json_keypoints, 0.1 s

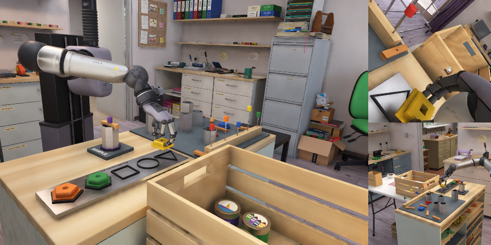R 548 -355 72, 0 0 -100, 95 -31 0, 32, tips 13 16 104, 20 60 105, 5 60 105, -8 34 49. Base. Camera 810 -1016 340, -28 92 -28, 95 30 5
{"arm": {"points": [548.1, -355.2, 191.6, 523.4, -346.7, 71.7, 572.9, -362.9, 71.6], "thumb": [12.7, 15.6, 104.4], "index": [20.1, 60.3, 105.2], "middle": [4.8, 60.4, 104.9], "ring": [-8.1, 33.8, 48.8]}, "base": [0.0, 0.0, 0.000]}

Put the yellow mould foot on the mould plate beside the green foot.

{"arm": {"points": [512.2, -434.3, 193.7, 494.8, -427.8, 73.7, 529.4, -441.9, 73.8], "thumb": [14.5, 36.2, 99.3], "index": [18.9, 49.6, 102.3], "middle": [5.2, 51.3, 102.1], "ring": [-8.1, 34.5, 47.5]}, "base": [-0.1, 0.0, 0.000]}
